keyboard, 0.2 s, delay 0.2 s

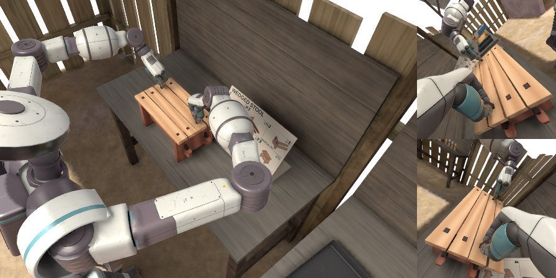R -55 1091 964, -1 100 0, -55 0 83, 0, tips 23 44 153, 25 71 155, 9 56 78. L -242 1092 1197, 19 98 10, -69 6 72, 0, tips 22 -45 153, 24 -72 155, 9 -56 79. Base. Camera 1323, 0 79 61, 100 0 0

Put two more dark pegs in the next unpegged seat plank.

L> r1 index -1 -1 0
